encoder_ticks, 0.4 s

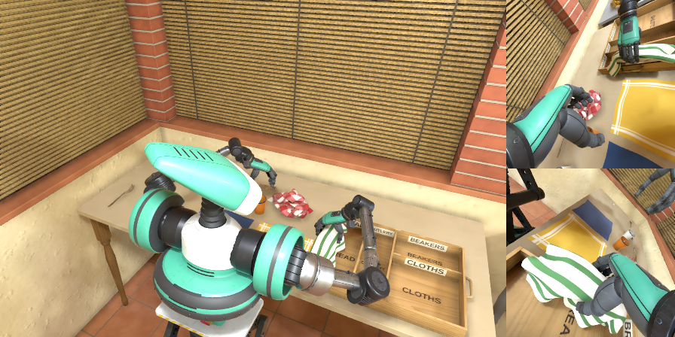R joints 42 49 -30 89 92 -89 -67, 481 -245 920, 0 0 -100, 2 100 0, 64, tips 16 5 124, 21 85 125, 4 84 125, -13 84 121, -28 82 109. L joints 74 39 -55 103 73 -77 8, 516 63 1065, 0 -1 -100, -67 75 -1, 69, tips 15 -5 124, 21 -89 125, 4 -89 125, -13 -90 122, -28 -92 108. Torso joints 283. Base. Camera -585 -421 1915, 76 36 -54, 42 -91 -1
2530,2600,1712,3060,3092,1036,1291,64,16,5,124,21,85,125,4,84,125,-13,84,121,-28,82,109,2889,2497,1423,3223,2882,1174,2136,69,15,-5,124,21,-89,125,4,-89,125,-13,-90,122,-28,-92,108,283,0,0,2048

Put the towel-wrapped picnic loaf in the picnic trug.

2502,2623,1728,3005,3104,1038,1209,49,16,27,122,20,74,124,4,78,124,-13,81,121,-28,81,109,2889,2497,1423,3224,2882,1174,2137,70,15,-5,124,21,-89,125,4,-90,125,-13,-90,122,-28,-92,108,283,0,0,2048
